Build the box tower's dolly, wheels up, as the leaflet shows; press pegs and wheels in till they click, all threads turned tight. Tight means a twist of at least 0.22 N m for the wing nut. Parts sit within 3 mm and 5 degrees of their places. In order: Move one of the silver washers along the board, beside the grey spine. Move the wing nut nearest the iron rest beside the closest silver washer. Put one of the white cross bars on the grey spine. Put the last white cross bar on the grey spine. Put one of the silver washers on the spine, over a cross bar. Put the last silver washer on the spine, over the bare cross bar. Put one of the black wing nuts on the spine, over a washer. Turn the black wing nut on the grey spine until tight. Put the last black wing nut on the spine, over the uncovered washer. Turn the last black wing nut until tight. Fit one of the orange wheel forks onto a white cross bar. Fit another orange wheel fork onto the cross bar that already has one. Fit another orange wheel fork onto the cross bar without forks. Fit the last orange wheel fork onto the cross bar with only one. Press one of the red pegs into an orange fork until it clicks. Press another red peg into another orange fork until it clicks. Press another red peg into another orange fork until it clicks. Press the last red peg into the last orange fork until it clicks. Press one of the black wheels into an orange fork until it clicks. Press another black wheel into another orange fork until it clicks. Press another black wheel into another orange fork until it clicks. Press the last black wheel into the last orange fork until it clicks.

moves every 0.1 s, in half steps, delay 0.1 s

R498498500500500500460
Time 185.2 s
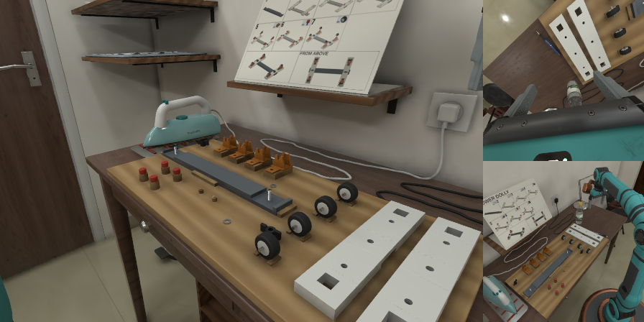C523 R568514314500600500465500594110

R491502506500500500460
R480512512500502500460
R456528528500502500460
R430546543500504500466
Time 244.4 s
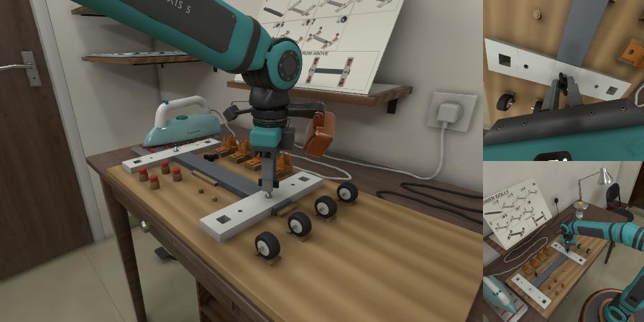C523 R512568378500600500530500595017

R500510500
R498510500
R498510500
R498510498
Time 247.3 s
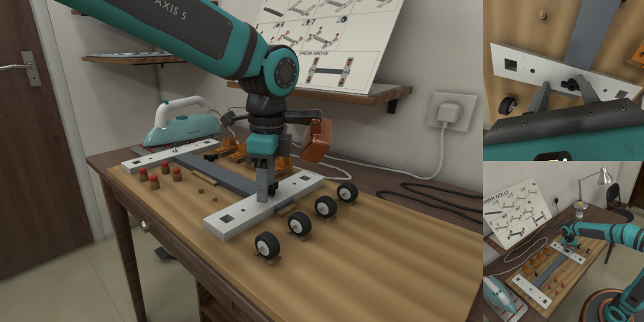C523 R512571376500600500530500595052

R517498448
R493498448
R472498456
R452498472
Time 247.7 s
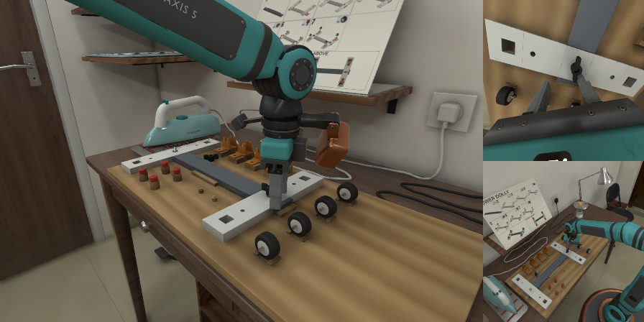C523 R516571369500600500531500595052

R441498488
R439498511
R446500528
R463500543
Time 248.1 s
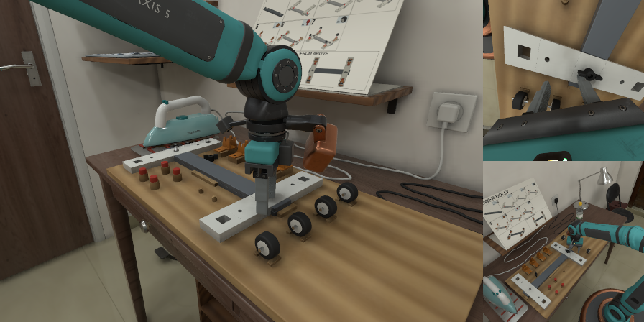C523 R509571367500600500531500595052

R482498550
R508498547
R529498540
R547500524
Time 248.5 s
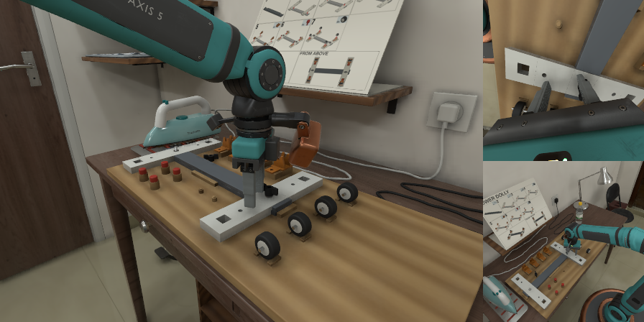C523 R506571374500600500531500595051

R556500507
R556498484
R551498467
R533498454
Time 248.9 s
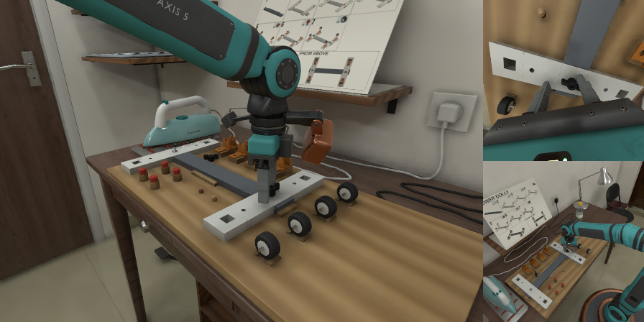C523 R512571376500600500530500595052

R511498449
R486498452
R467498459
R449498474
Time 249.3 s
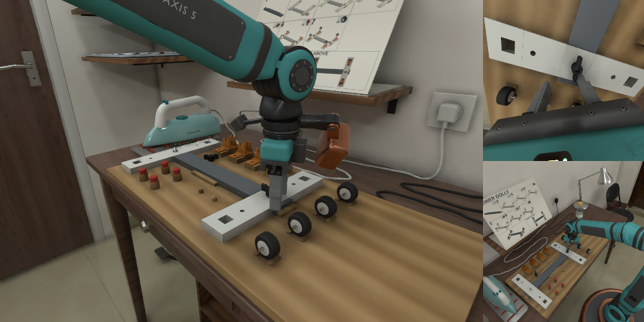C523 R515571369500600500531500595052

R440498494
R442498516
R449500533
R467500546
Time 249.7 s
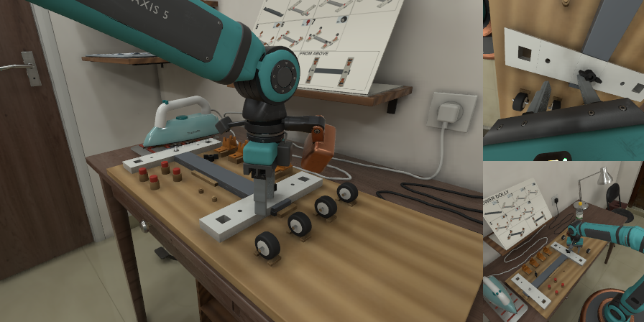C523 R508571367500600500531500595052

R490498550
R516498546
R535498537
R550500518
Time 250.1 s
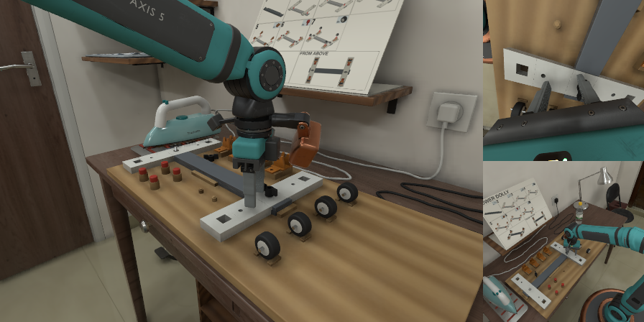C523 R506571375500600500531500595051

R557498500
R555498478
R546498462
R526498451
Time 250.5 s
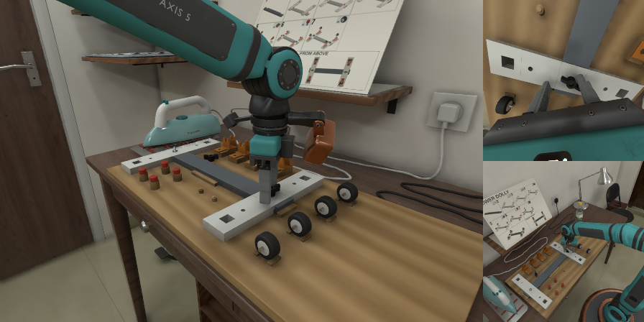C523 R514571375500600500530500595052

R503498449
R480498453
R461498462
R446498481
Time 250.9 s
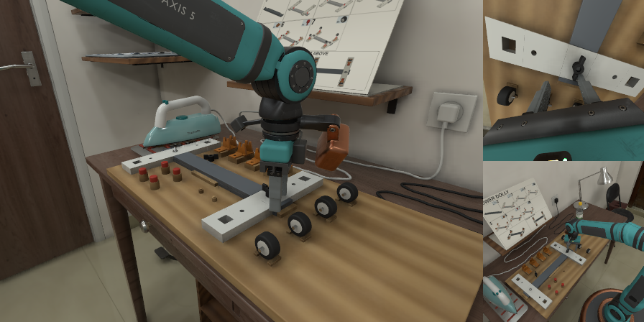C523 R515571368500600500531500595052

R440498502
R443500522
R454500536
R474498547
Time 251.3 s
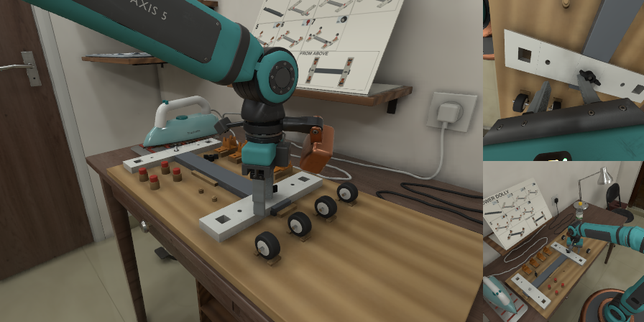C523 R507571368500600500531500595052

R496498549
R522498543
R540498534
R553500513
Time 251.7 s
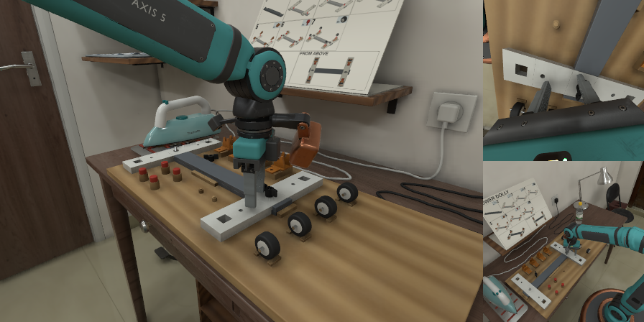C523 R506571374500600500531500595051

R557500498502500500508
R547502502
R529502513
R505502519
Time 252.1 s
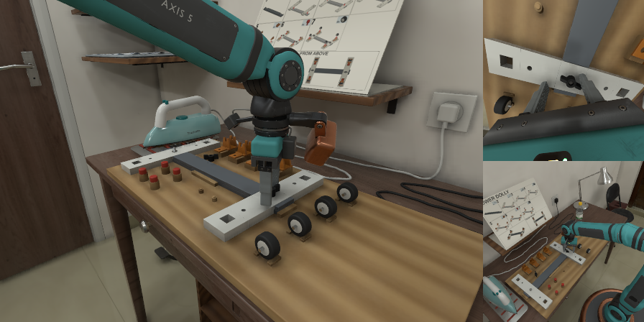C523 R514572376500600500531500595060

R489500516
R483498507
R486498502
R492498499
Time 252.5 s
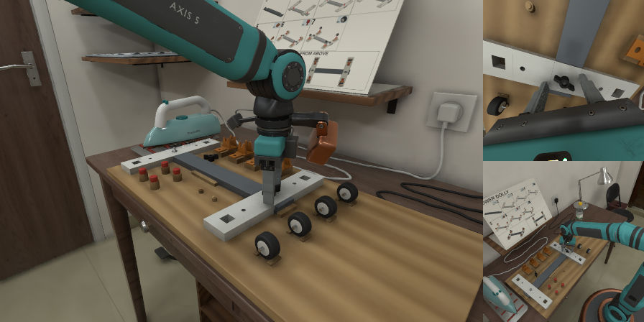C523 R514572379500600500531500595060

hold
hold
R498498500500492500500
R500498500500482500500
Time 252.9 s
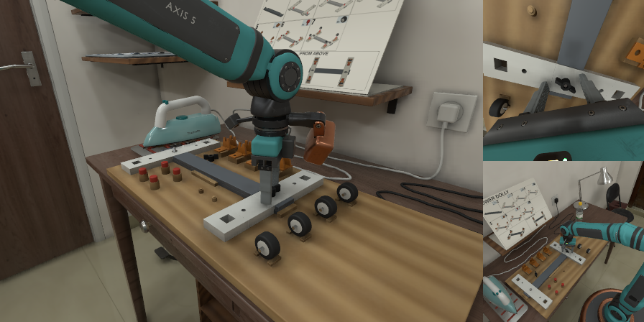C523 R513572379500600500530500595060

R502498502500464500500
R502498502500450500500
R502498502500450500500
R500496502500460500500
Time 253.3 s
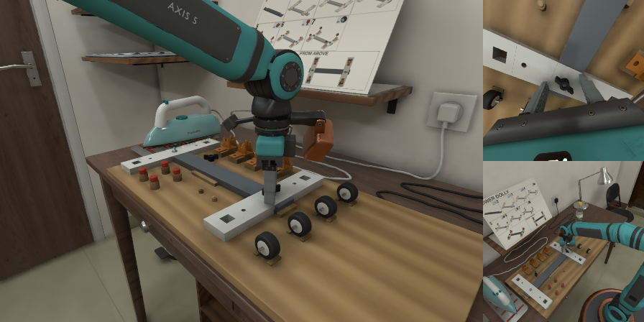C523 R513572379500600500509500600060

R500496500500474500500
R500496500500486498460
R500498498500494498460
R500498498500498500460
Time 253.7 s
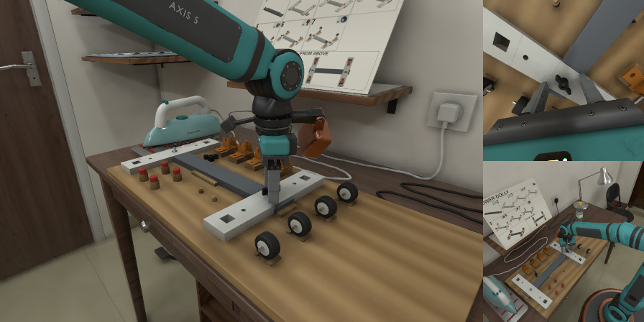C523 R514572380500600500498500600060

R498498498500500500500
hold
R498498500500500500460
R500498500500500500473
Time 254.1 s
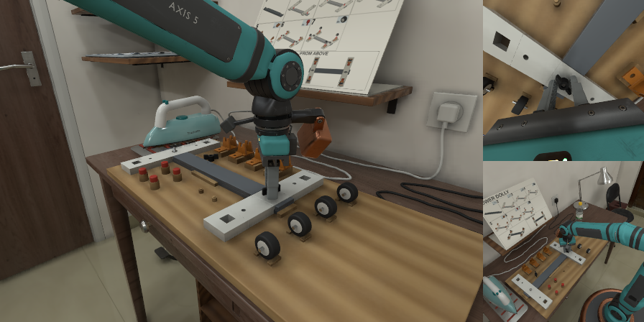C523 R514572380500600500497500600016

R500498498
R500498498500504500500
R500498498500520500500
R500498498500542500500
R500498498500578500500
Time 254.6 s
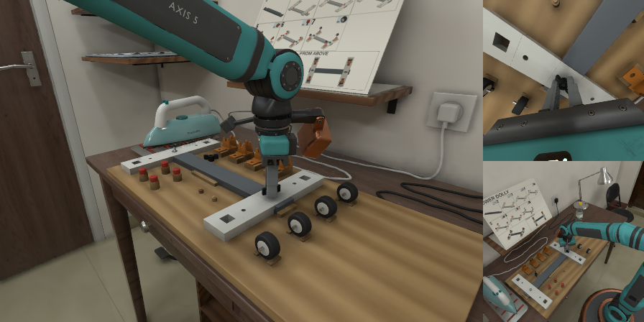C523 R514572380500600500500500600016

R500498498500608500500
R500498498502622500500
R500498498502620500500
R500498498502606500500
